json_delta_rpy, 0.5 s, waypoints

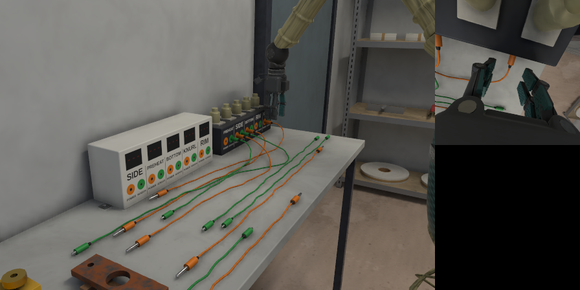R 604 -631 86, 0 0 -100, -31 -95 0, 56. Camera 423 799 433, 26 -91 -32, -96 -28 -1

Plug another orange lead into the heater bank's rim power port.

{"arm": {"position": {"x": -57.6, "y": 63.0, "z": 7.1}, "rotation": {"roll": 0.0, "pitch": -0.9, "yaw": -29.2}}}
